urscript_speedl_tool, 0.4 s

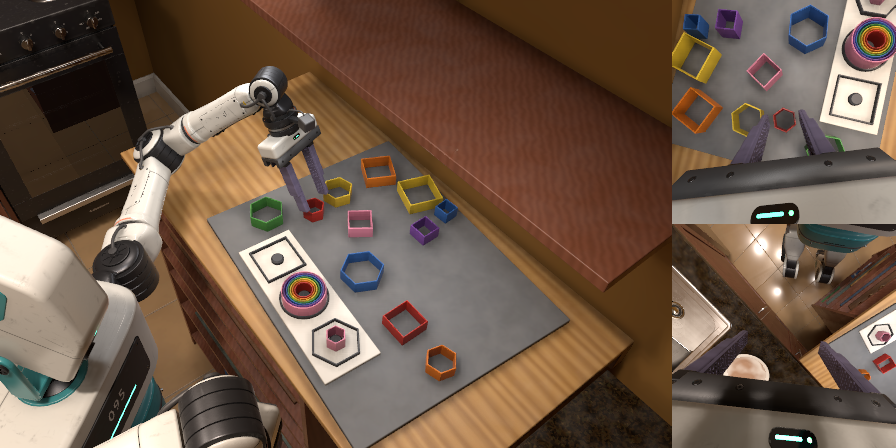R -94 738 207, 0 100 0, 21 0 98, 128. L -54 944 901, 30 93 -22, -60 0 -80, 53. Base. Camera 1911, 0 75 66, 100 0 0

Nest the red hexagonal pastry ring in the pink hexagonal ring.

speedl(in_tool([0.000, 0.000, 0.000, 0.00, 0.00, 0.00]), a=5) # right
rq_move(0) # right
speedl(in_tool([-0.026, -0.001, 0.067, 0.00, 0.00, 0.00]), a=5) # left
rq_move(176) # left
set_base([0.000, 0.000, 0.000])
